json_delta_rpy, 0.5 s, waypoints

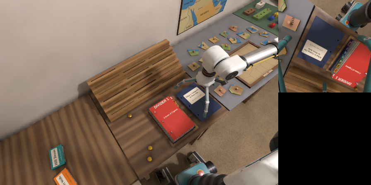R 424 -138 850, 0 3 -100, -17 99 3, 175, tips 0 -124 183, 107 61 182, -106 61 183. Base. Camera 125 276 1607, 52 -15 -84, -41 -91 -9

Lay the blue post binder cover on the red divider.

{"arm": {"position": {"x": -0.4, "y": -0.7, "z": -44.1}, "thumb": {"thumb_x": 0.0, "thumb_y": -1.0, "thumb_z": -0.6}, "index": {"index_x": 0.9, "index_y": 0.4, "index_z": -0.6}, "middle": {"middle_x": -1.1, "middle_y": 0.5, "middle_z": -0.7}}}
